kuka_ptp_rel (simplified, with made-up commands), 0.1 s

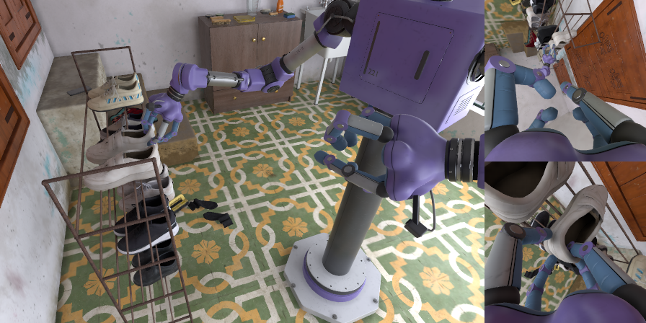R joints 14 39 96 52 -87 134, 683 -538 939, 58 -18 -79, -27 -96 3, 69, tips 0 -47 178, -1 0 172, -1 41 178, -39 -1 175. L joints 28 34 116 122 -100 -66, 571 154 1241, 32 -87 -38, 81 46 -37, 14, tips 0 0 179, 34 0 132, 0 -34 132, -34 0 132. Camera 930 397 1562, -45 -62 -64, -81 58 1

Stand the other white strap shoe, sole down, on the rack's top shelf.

R: GRIP(81.9)
R: SET_thumb({thumb_x 0.0, thumb_y 1.6, thumb_z 1.0})
R: SET_index({index_x 13.1, index_y 0.0, index_z 0.6})
R: SET_middle({middle_x 0.3, middle_y 0.9, middle_z 0.9})
R: SET_ring({ring_x 1.6, ring_y 0.0, ring_z 1.1})
L: GRIP(14.5)
